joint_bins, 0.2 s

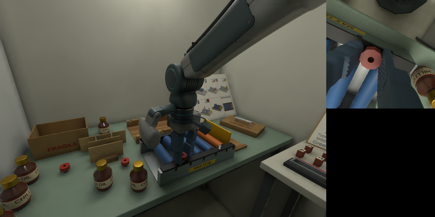R joints 2 -6 130 -1 56 -10, 359 -16 76, 0 -1 -100, -15 99 -1, 27. Torso joints 22. Base. Camera 60 212 377, 82 -46 -34, -48 -88 3

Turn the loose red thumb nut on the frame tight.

127 130 126 127 127 222 51 128 128 128 128
